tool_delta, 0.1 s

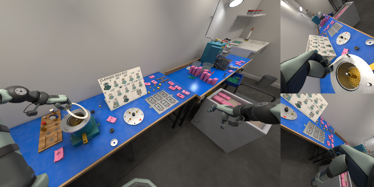R 395 427 275, 1 100 -1, -8 1 100, 81, tips 13 -10 103, 18 89 104, 3 90 105, -11 90 102. L -418 429 338, 0 100 0, -66 0 -75, 0, tips 14 -37 103, 19 -44 104, 5 -40 104, -9 -37 47. Base. Camera 1503, 0 67 74, 100 0 0

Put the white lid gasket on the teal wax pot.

R500500500500500500500 L493526522500500509500t501494498i499503499m499503498r500500500 B500500500
